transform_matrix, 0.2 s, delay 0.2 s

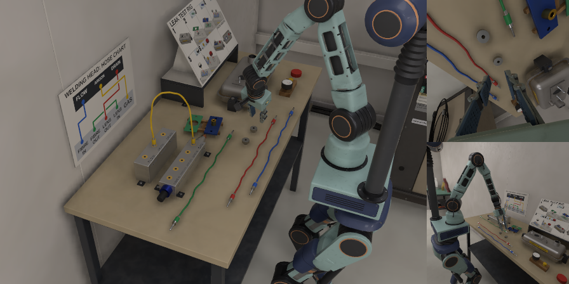R 391 -206 103, 6 -46 -89, 95 -24 19, 36. Base. Camera -36 1266 1204, 30 -72 -63, -92 -39 0
matrix: 0.298 0.952 0.062 0.391 0.856 -0.238 -0.459 -0.206 -0.422 0.190 -0.886 0.103; gripper: 0.036
base: 0.000 0.000 0.000

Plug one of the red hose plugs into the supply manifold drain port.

matrix: 0.071 0.996 -0.045 0.354 0.722 -0.083 -0.687 -0.259 -0.688 0.017 -0.725 0.077
